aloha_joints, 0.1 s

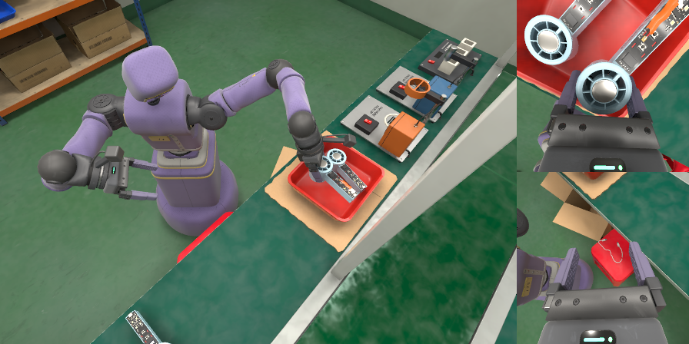R joints 111 13 -37 76 -71 92 -24, 414 54 196, -12 84 -53, 99 14 0, 68. L joints 42 124 -17 97 -83 86 70, 317 476 88, 13 42 -90, 96 -30 0, 57. Torso joints 64. Camera 753 273 778, -53 4 -85, 3 100 2
[0.735, 2.156, -0.290, 1.697, -1.444, 1.502, 1.214, 0.83, 1.939, 0.231, -0.641, 1.335, -1.235, 1.599, -0.415, 1.00, 0.064]

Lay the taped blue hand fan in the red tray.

[0.785, 2.132, -0.387, 1.774, -1.489, 1.444, 1.269, 0.69, 1.939, 0.231, -0.640, 1.336, -1.235, 1.599, -0.415, 1.00, 0.064]
